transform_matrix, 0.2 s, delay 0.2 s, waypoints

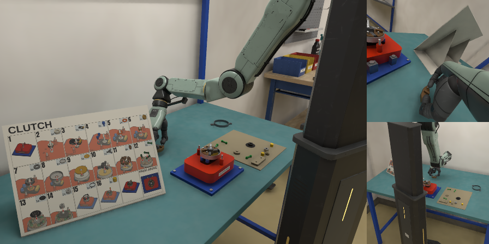R 434 293 34, -13 -6 -99, -58 81 3, 13, tips 22 33 129, 23 77 131, 8 53 77, -13 50 69. Base. Camera -514 694 587, 81 -44 -39, -46 -89 3
matrix: -0.803 -0.581 -0.132 0.434 -0.578 0.814 -0.059 0.293 0.142 0.029 -0.989 0.034; gripper: 0.013; thumb: 0.022 0.033 0.129; index: 0.023 0.077 0.131; middle: 0.008 0.053 0.077; ring: -0.013 0.050 0.069
base: 0.000 0.000 0.000

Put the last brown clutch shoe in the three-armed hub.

matrix: -0.905 -0.400 -0.144 0.443 -0.400 0.916 -0.033 0.285 0.146 0.028 -0.989 0.062; gripper: 0.000; thumb: 0.024 0.043 0.125; index: 0.025 0.066 0.126; ring: -0.013 0.052 0.068
